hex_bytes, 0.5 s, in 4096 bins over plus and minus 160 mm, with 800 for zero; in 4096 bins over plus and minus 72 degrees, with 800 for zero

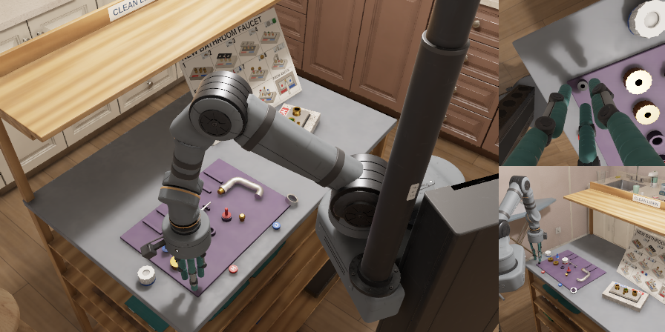R -127 1019 676, 1 100 0, -94 1 33, 28. Base. Camera 1072, 0 70 72, 100 0 0

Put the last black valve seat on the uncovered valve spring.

7FF80C8AA800800800C80800800800
